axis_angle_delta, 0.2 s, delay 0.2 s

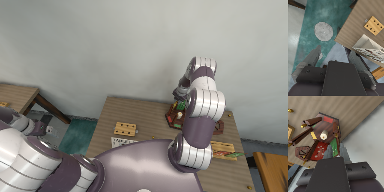R 443 -365 226, 6 -4 -100, 85 52 3, 26. L 280 420 406, -1 -1 -100, 0 -100 1, 94. Base. Camera 12 -14 1019, 55 -12 -83, -21 -98 0

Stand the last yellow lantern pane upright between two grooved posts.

right position: -10.0 -2.9 2.4; rotation: 0.07 0.02 -1.00 14.6
left position: 0.0 0.0 0.0; rotation: 0.24 -0.97 -0.09 0.1
base: 0.0 0.0 0.0
